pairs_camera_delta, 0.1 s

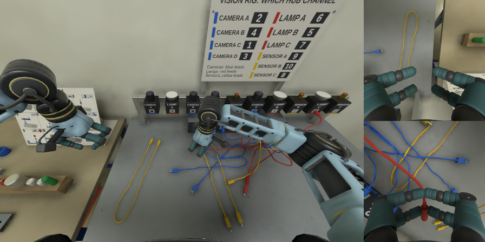R 84 119 524, 0 69 73, -64 56 -53, 0, tips 19 -5 107, 19 5 107, -19 11 107, -19 -11 107. L -287 77 392, 0 69 72, -100 0 0, 25, tips 19 21 109, 19 -21 109, -19 -21 109, -19 21 109. Base. Head 0 47. Camera 575, 0 -68 -73

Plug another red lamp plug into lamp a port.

R: position x=-7 y=-5 z=+0 rotation rx=+0.4 ry=+1.7 rz=+1.8 thumb thumb_x=+0 thumb_y=+11 thumb_z=-9 index index_x=+0 index_y=-16 index_z=-14 middle middle_x=+0 middle_y=-17 middle_z=-14 ring ring_x=+0 ring_y=+17 ring_z=-14 | L: position x=+0 y=+0 z=+0 grip=+1 thumb thumb_x=+0 thumb_y=+0 thumb_z=+0 index index_x=+0 index_y=+0 index_z=+0 middle middle_x=+0 middle_y=+0 middle_z=+0 ring ring_x=+0 ring_y=+0 ring_z=-1 | base forward=+0 left=+0 turn_left=+0.0
